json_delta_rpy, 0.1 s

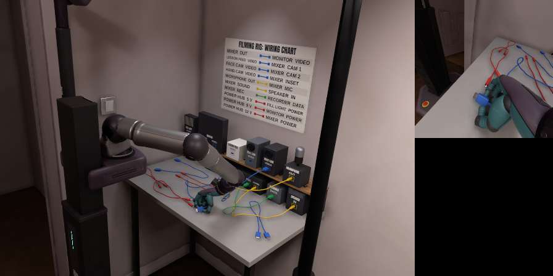R 359 -193 -4, -41 -2 -91, -6 100 0, 11, tips 18 26 106, 18 61 108, 6 43 75, -9 40 66, -21 39 60. Base. Camera -594 -1186 858, 66 67 -34, 72 -69 5

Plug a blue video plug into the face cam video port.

{"arm": {"index": {"index_x": 0.2, "index_y": -1.4, "index_z": 0.0}}}
